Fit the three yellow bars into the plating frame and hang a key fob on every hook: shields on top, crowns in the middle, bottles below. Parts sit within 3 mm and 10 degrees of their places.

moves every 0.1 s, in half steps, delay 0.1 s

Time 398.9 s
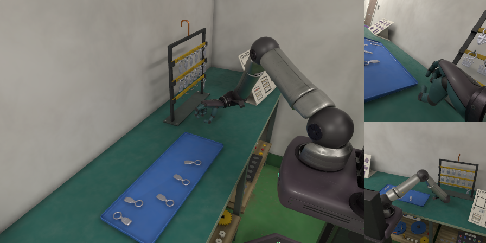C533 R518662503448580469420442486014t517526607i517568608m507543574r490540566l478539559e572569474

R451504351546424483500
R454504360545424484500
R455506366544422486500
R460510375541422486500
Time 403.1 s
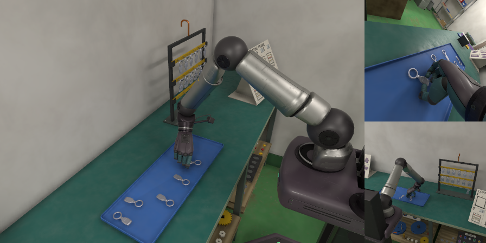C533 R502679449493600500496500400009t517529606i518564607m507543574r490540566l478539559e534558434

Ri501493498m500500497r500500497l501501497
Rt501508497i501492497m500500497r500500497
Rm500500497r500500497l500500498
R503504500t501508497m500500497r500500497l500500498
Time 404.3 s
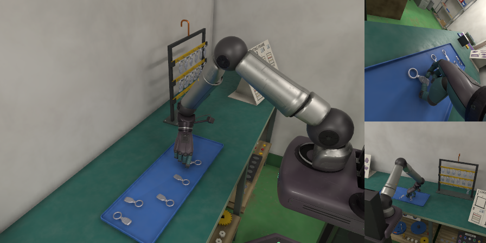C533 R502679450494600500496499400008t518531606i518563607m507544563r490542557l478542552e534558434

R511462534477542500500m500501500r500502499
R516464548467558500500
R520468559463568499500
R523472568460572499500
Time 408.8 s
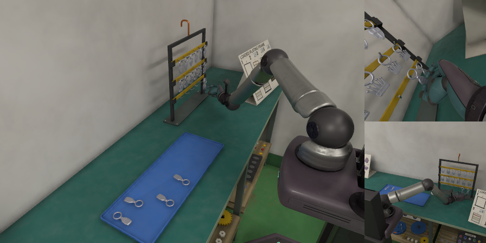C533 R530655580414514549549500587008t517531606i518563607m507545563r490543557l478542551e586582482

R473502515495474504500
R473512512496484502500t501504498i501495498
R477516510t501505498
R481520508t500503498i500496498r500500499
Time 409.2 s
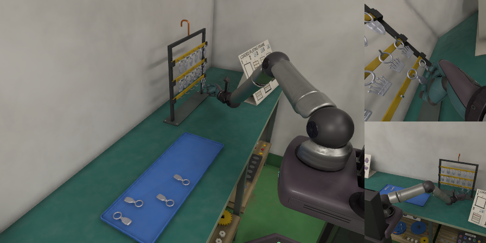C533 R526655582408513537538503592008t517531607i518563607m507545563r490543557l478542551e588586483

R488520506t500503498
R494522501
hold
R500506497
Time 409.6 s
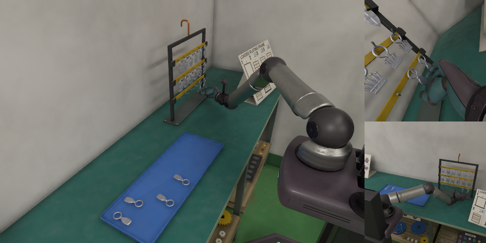C533 R523659584408513536537504593008t517531607i518563607m507545563r490543556l478542551e587591484

hold
hold
hold
hold
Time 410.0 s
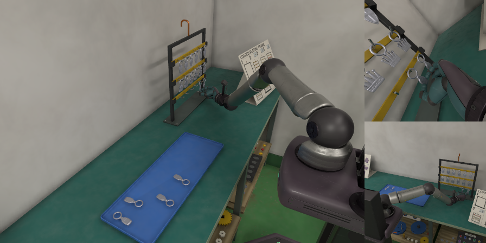C533 R523660584408513536537503593008t517531606i518563607m507545563r490543556l478542551e587592484

hold
Rt500501499i500498499
Rt499500500i500499500
Rt500498500i500502500
Rt500497500i500503500
hold
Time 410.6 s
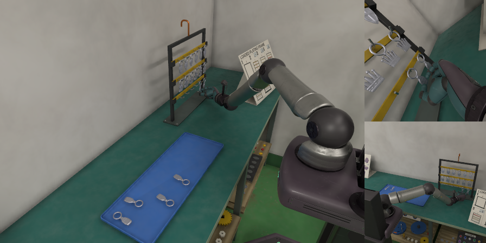C533 R523660584408513536537503593009t517530607i518563607m507545563r490543556l478542551e587592484

R501498498m500499504r500498503l500498502
Rm500499506r500497504l500499503
Ri499501500m500500506r500498506l501498506
Rm500500506
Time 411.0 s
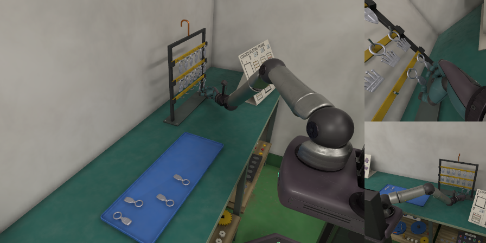C533 R523660584408513536537504593012t517528607i518566607m507544565r490542558l478541552e587592484

Ri500501500m500499505l500500503
Rr500500502l500500502
Rm499500502r500500502l500500502
R502498497r500500502
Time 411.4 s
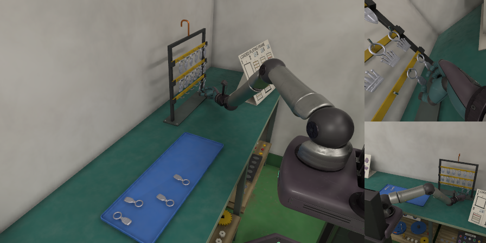C533 R523660584408513536537504593012t517527607i518567607m507543573r490540563l478540558e587592484

R509496492m500500501r500500502
R515496487501498498500t500498500i500501500
R524494473505492494500
R526496457511482489500t500499500
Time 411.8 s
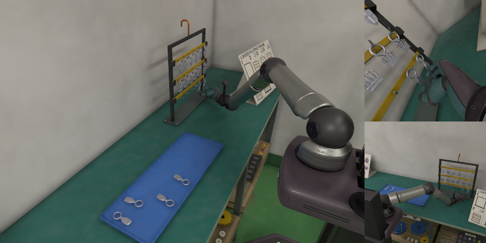C533 R525660583408514536537503593014t517526607i518567607m506543574r490540566l478540559e587591484

R523494432519468479500
R514494410528454471500
R503494388533444465500
R492494373536438460500
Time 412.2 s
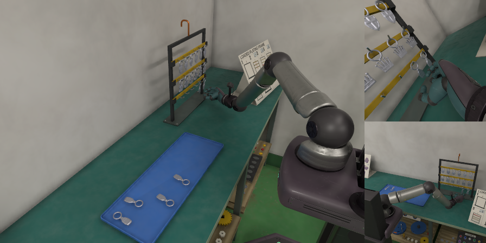C533 R528660571405522521519489598015t517526607i518568607m506543574r490540566l478540559e591586483

R484494361538436461500
R474494354538436461500
R468494349539436462500
R466494347538438464500
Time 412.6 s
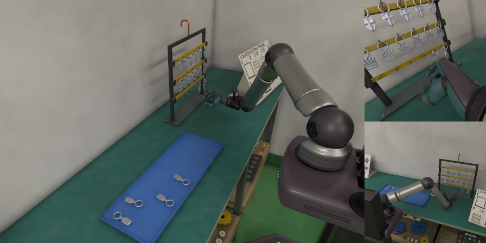C533 R525660548409542495481469593015t517526607i518568607m506543574r490540566l478540559e589577481

R463494345539438467500
R460494345537440468500
R458496346538440471500
R456496344536442473500
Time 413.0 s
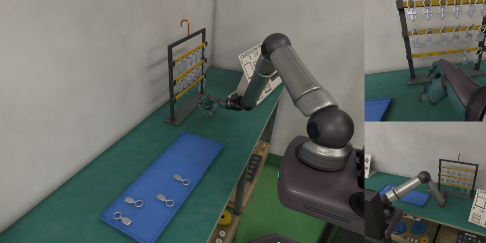C533 R520660523424561478446458573015t517526607i518568607m506543574r490540566l478540559e583567476

R455498343536442473500
R455498343537442475500
R452498344537440475500
R452500344538440477500
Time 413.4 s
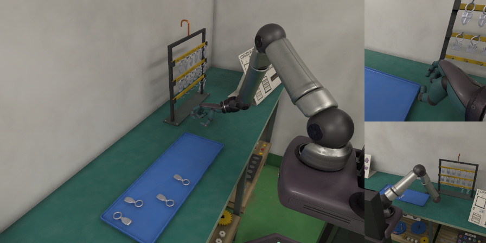C533 R513661498443577471421456542015t517526607i518568607m506543574r490540566l478540559e574557468

R450502345538438477500
R449504344540436478500
R450504345540434478500
R450506345540432481500
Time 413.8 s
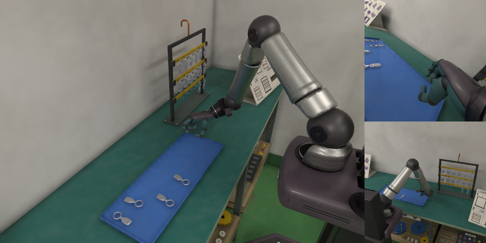C533 R506662473464589473407463502015t517526607i518568607m506543574r490540566l478540559e564549457

R452508349540432481500
R452512354542430482500
R454516363542430482500
R457520376541432483500
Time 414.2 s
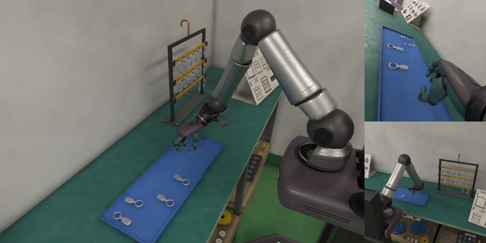C533 R498664449482597485411478459015t517526607i518568607m506543574r490540566l478540559e554542442

R466522397535438487500
R473524418530446488500
R483526444522462492500
R488526463514476495500
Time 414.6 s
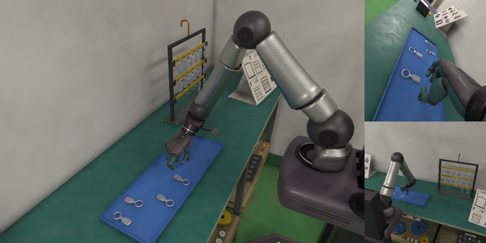C533 R493668433493600500430496429015t517526607i518568607m506543574r490540566l478540559e546541429

R495518481507488498500
R500510490
hold
R503500500
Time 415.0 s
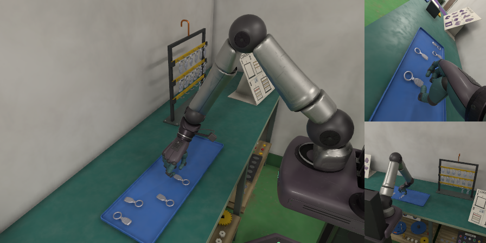C533 R491671429495600505436500423015t517526607i518568607m506543574r490540566l478540559e543542425

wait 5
R503500502
hold
hold
hold
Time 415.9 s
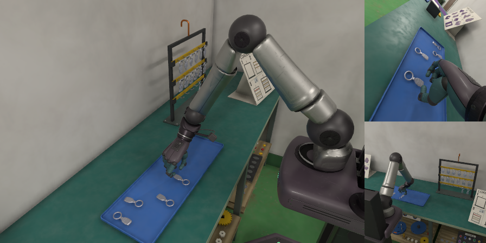C533 R492672429495600505436500423015t517526607i518568607m506543574r490540566l478540559e543543425

hold
R501512498500498500500e496510512
R501526498
R502534501
R502534501
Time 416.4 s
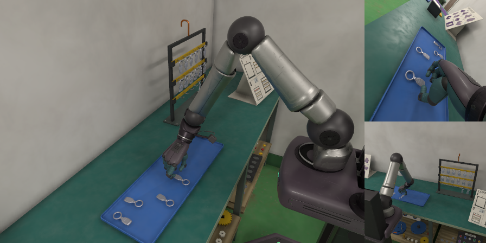C533 R491674429495600504436500423015t517526607i518568607m506543574r490540566l478540559e542544427

R502528501
R503522500
hold
hold
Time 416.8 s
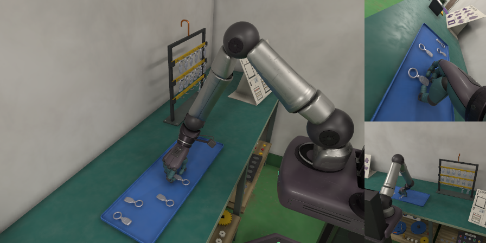C533 R491678429495600504436500423015t517526607i518568607m506543574r490540566l478540559e540547429

hold
Rt500505500i500496501
R503504500
Ri500496501
Rt500501500i500496501
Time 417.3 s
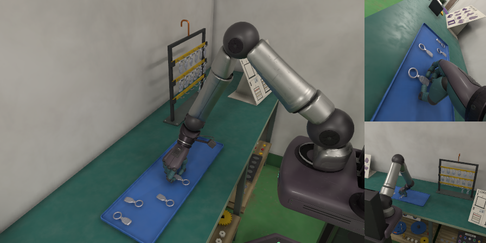C533 R491679429495600504436500423010t517529606i518565607m506543574r490540566l478540559e540548429

Rt500500499i500498500m500500499
Rt501504498i501495498m500500497r500500497l500500498
Rt501508497i501493497l501500497
Rt501507497m500500497r500500497
Rt501508497i501492498m500500497r500500497l501501498
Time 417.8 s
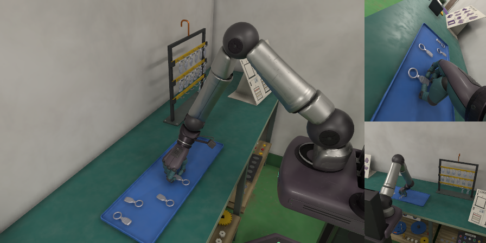C533 R491679429495600504436500423008t517530606i518563606m507543572r490540564l478540558e540548429

Rt501508497m500500497r500500497l500500498
Rm500500497r500500497l500500498
Rm500500497r500500497l500500498
hold
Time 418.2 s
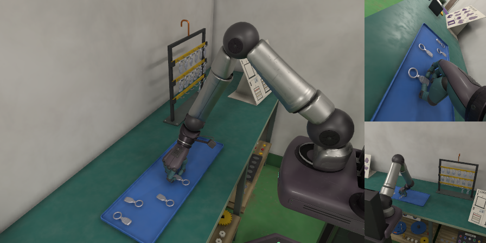C533 R491679429495600504436500423008t517531606i518563607m507543568r490540560l479540555e540548429

Ri502491497m500500497r500501498l500501498
hold
R505498504500502500500
R508484509497506500500m500501498r499501499l500501499
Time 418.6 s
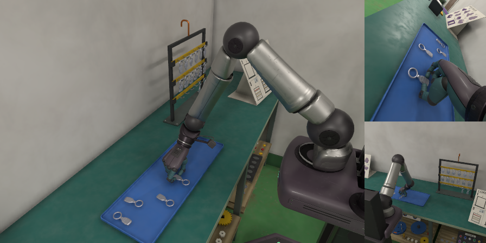C533 R491679429495600504436500423008t518531606i518563607m507543565r491541558l479541552e540548429

R513470523493518502500
R517458541485534503500
R524454564476552504500m500501500r500501499l500500499
R531456584469566507500
